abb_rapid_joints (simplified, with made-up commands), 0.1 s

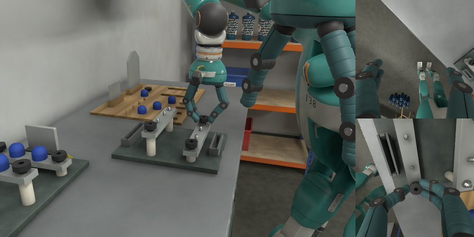R joints 119 67 -104 128 97 -67 127, 376 -165 915, 0 -3 -100, 68 -73 2, 18, tips 0 -17 144, 12 17 145, -12 18 146. L joints 134 69 -106 92 -61 84 -47, 508 232 1076, 0 0 -100, 0 -100 0, 126, tips 0 75 145, 12 -74 147, -12 -74 147. Torso joints 449. Base. Camera 736 434 1180, -40 -84 -36, -91 42 2
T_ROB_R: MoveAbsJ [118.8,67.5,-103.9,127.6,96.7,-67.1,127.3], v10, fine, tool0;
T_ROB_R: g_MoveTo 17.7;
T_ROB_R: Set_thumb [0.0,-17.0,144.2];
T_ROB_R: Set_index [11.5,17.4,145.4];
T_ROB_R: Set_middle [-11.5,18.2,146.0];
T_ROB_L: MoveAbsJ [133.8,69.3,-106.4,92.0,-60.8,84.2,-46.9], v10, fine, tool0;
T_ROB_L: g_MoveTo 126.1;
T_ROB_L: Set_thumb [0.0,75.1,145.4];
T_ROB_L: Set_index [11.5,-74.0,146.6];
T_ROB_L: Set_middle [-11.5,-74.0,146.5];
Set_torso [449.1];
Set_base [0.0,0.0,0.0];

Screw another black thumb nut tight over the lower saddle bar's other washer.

T_ROB_R: MoveAbsJ [119.7,67.2,-105.6,126.9,97.4,-65.9,154.4], v80, fine, tool0;
T_ROB_R: g_MoveTo 3.3;
T_ROB_R: Set_thumb [0.0,0.2,137.1];
T_ROB_R: Set_index [11.5,5.0,140.8];
T_ROB_R: Set_middle [-11.5,3.6,141.0];
T_ROB_L: MoveAbsJ [133.6,69.2,-106.4,91.9,-60.8,84.2,-46.9], v10, fine, tool0;
Set_base [0.0,-0.1,0.0];
